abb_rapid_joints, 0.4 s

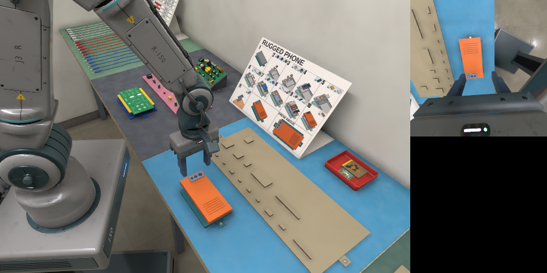R joints -8 12 7 138 -2 30 77, 374 83 982, 0 1 -100, -87 -49 0, 60. Torso joints 575. Base. Camera 378 -395 1523, 3 74 -68, 100 -5 0
MoveAbsJ [-7.9,12.2,7.2,137.7,-2.4,30.2,77.4], vmax, fine, tool0;
g_MoveTo 60.1;
Set_torso [574.6];
Set_base [0.0,0.0,0.0];

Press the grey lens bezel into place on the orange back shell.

MoveAbsJ [-7.1,11.3,6.9,137.9,-2.3,31.1,76.1], vmax, fine, tool0;
Set_base [0.1,0.0,0.0];
